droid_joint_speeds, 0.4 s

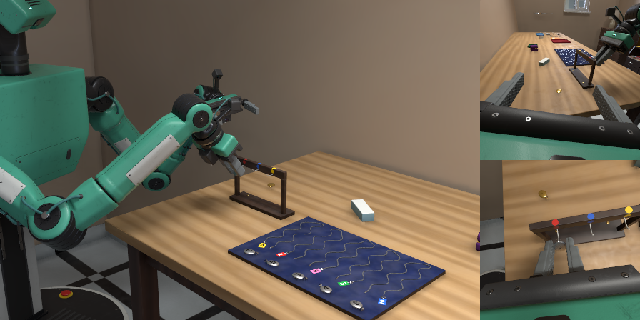R joints 67 4 -43 82 -116 90 -14, 670 103 895, 18 59 -79, 96 -29 0, 19. L joints 6 34 31 131 -100 64 -26, 522 373 953, 84 -53 -7, -54 -83 -14, 110. Torso joints 434. Camera 1348 -1061 1366, -47 82 -31, 87 49 -1

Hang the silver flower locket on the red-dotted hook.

[-0.20, 0.05, 0.10, 0.13, -0.01, -0.30, -0.08, 0.86, 0.00, 0.00, 0.00, 0.00, 0.00, 0.00, 0.00, 0.00, 0.000]
